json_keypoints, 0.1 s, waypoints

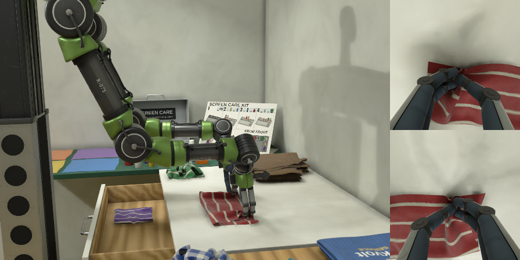R 589 -100 824, 10 -1 -99, 0 -100 1, 0, tips 0 -7 144, 12 6 147, -12 5 146. L 587 102 825, 11 2 -99, 1 -100 -1, 0, tips 0 8 144, 12 -3 146, -12 -1 144. Base. Camera 246 -1391 1326, 13 98 -17, 99 -14 -2
{"right": {"points": [576.4, -98.3, 942.9, 588.8, -89.9, 823.5, 588.9, -109.9, 823.7], "thumb": [0.0, -7.4, 144.4], "index": [11.5, 5.8, 146.5], "middle": [-11.5, 4.7, 145.6]}, "left": {"points": [574.4, 99.7, 944.6, 587.5, 91.5, 825.2, 587.3, 111.5, 825.5], "thumb": [0.0, 8.3, 143.8], "index": [11.5, -2.7, 146.5], "middle": [-11.5, -0.8, 144.2]}, "base": [0.0, 0.0, 0.000]}

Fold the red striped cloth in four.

{"right": {"points": [582.5, -94.6, 939.9, 589.5, -90.0, 819.8, 589.4, -110.5, 820.8], "thumb": [0.0, 23.4, 123.6], "index": [11.5, -20.4, 131.4], "middle": [-11.5, -18.7, 131.6]}, "left": {"points": [580.7, 96.1, 940.9, 587.9, 91.9, 820.8, 587.8, 111.9, 821.7], "thumb": [0.0, -21.1, 124.6], "index": [11.5, 22.2, 131.3], "middle": [-11.5, 20.4, 131.9]}, "base": [0.0, -0.2, 0.000]}
